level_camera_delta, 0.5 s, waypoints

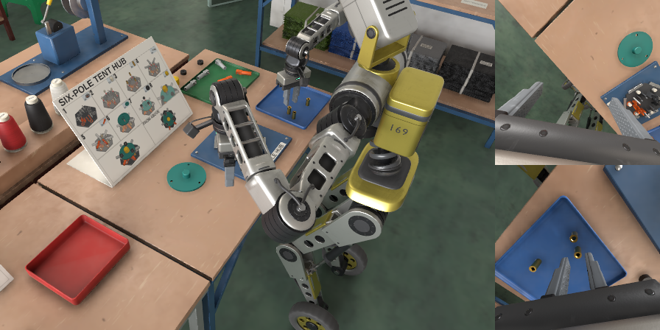R 189 933 1246, 0 100 0, -86 0 -50, 26. L -23 757 745, 0 100 0, -14 0 99, 110. Base. Camera 997, 3 71 70, 100 -4 0

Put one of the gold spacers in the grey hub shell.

R499524500500500500500 L500500500 B500500500
